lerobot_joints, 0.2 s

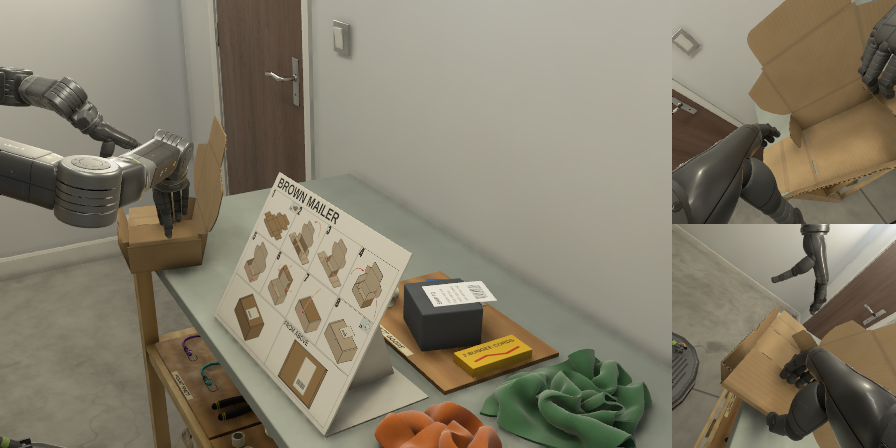R joints 76 48 -86 100 98 -52 -34, 448 -117 921, 1 1 -100, 19 98 1, 51, tips 15 14 124, 21 79 125, 4 80 125, -13 79 122, -27 82 109. L joints 71 46 -79 126 43 -85 78, 424 126 956, -2 -4 -100, -100 3 2, 96, tips 15 23 117, 21 -116 118, 4 -115 120, -13 -115 117, -27 -112 96. Torso joints 326. Base. Camera 50 -1635 1571, 43 81 -39, 88 -47 -1
{"right_j1.pos": 75.9, "right_j2.pos": 47.6, "right_j3.pos": -85.9, "right_j4.pos": 100.3, "right_j5.pos": 98.3, "right_j6.pos": -51.8, "right_j7.pos": -33.9, "right_grip.pos": 53, "right_thumb_x.pos": 15.2, "right_thumb_y.pos": 13.8, "right_thumb_z.pos": 124.0, "right_index_x.pos": 20.8, "right_index_y.pos": 79.4, "right_index_z.pos": 125.2, "right_middle_x.pos": 3.8, "right_middle_y.pos": 79.7, "right_middle_z.pos": 125.4, "right_ring_x.pos": -13.0, "right_ring_y.pos": 79.5, "right_ring_z.pos": 121.6, "right_little_x.pos": -27.5, "right_little_y.pos": 81.9, "right_little_z.pos": 109.1, "left_j1.pos": 71.1, "left_j2.pos": 45.7, "left_j3.pos": -78.6, "left_j4.pos": 126.4, "left_j5.pos": 42.7, "left_j6.pos": -85.2, "left_j7.pos": 77.8, "left_grip.pos": 100, "left_thumb_x.pos": 14.6, "left_thumb_y.pos": 23.4, "left_thumb_z.pos": 117.1, "left_index_x.pos": 20.8, "left_index_y.pos": -116.0, "left_index_z.pos": 118.3, "left_middle_x.pos": 3.7, "left_middle_y.pos": -115.5, "left_middle_z.pos": 120.0, "left_ring_x.pos": -12.6, "left_ring_y.pos": -114.8, "left_ring_z.pos": 116.6, "left_little_x.pos": -27.4, "left_little_y.pos": -112.4, "left_little_z.pos": 96.4, "t1.pos": 326.5, "forward.pos": 0.0, "left.pos": 0.0, "turn_left.pos": 0.0}

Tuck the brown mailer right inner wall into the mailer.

{"right_j1.pos": 75.8, "right_j2.pos": 47.5, "right_j3.pos": -86.0, "right_j4.pos": 100.1, "right_j5.pos": 98.3, "right_j6.pos": -52.0, "right_j7.pos": -34.0, "right_grip.pos": 53, "right_thumb_x.pos": 15.2, "right_thumb_y.pos": 14.0, "right_thumb_z.pos": 124.0, "right_index_x.pos": 20.9, "right_index_y.pos": 79.5, "right_index_z.pos": 125.2, "right_middle_x.pos": 4.0, "right_middle_y.pos": 79.4, "right_middle_z.pos": 125.7, "right_ring_x.pos": -12.9, "right_ring_y.pos": 79.3, "right_ring_z.pos": 121.6, "right_little_x.pos": -27.5, "right_little_y.pos": 81.6, "right_little_z.pos": 109.7, "left_j1.pos": 71.4, "left_j2.pos": 41.8, "left_j3.pos": -77.7, "left_j4.pos": 121.1, "left_j5.pos": 45.0, "left_j6.pos": -86.4, "left_j7.pos": 78.9, "left_grip.pos": 100, "left_thumb_x.pos": 14.1, "left_thumb_y.pos": 26.7, "left_thumb_z.pos": 115.1, "left_index_x.pos": 20.7, "left_index_y.pos": -118.8, "left_index_z.pos": 116.8, "left_middle_x.pos": 3.8, "left_middle_y.pos": -119.3, "left_middle_z.pos": 118.0, "left_ring_x.pos": -12.6, "left_ring_y.pos": -119.9, "left_ring_z.pos": 113.5, "left_little_x.pos": -28.4, "left_little_y.pos": -116.4, "left_little_z.pos": 93.4, "t1.pos": 326.4, "forward.pos": 0.0, "left.pos": 0.0, "turn_left.pos": 0.0}
